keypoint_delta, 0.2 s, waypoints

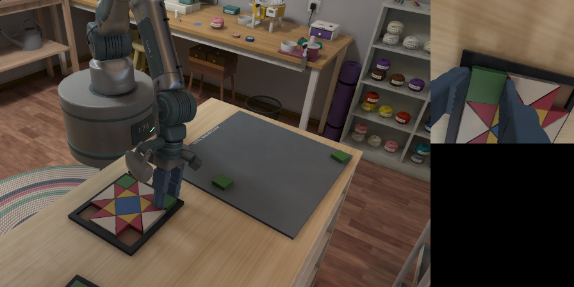R -97 644 667, -13 97 -20, -51 -24 -83, 40. Base. Camera 676, 4 57 82, 100 -6 0

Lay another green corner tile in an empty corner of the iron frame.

R500500500508503512492496487 B500500500
